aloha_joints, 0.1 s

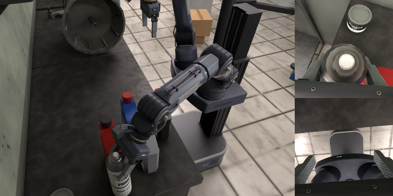R joints -53 27 -10 61 -10 107 42, 377 9 314, 0 0 -100, 0 -100 0, 110. L joints 21 40 -6 43 -6 52 -15, 676 537 156, 59 16 -79, 25 -97 0, 65. Torso joints 473. Camera 695 876 751, -24 -69 -69, -94 34 0
[0.367, 0.697, -0.105, 0.744, -0.097, 0.907, -0.255, 0.59, -0.925, 0.468, -0.177, 1.059, -0.179, 1.862, 0.727, 1.00, 0.473]

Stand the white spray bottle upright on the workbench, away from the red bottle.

[0.367, 0.697, -0.105, 0.737, -0.097, 0.915, -0.256, 0.50, -0.925, 0.467, -0.177, 1.059, -0.179, 1.862, 0.727, 1.00, 0.473]
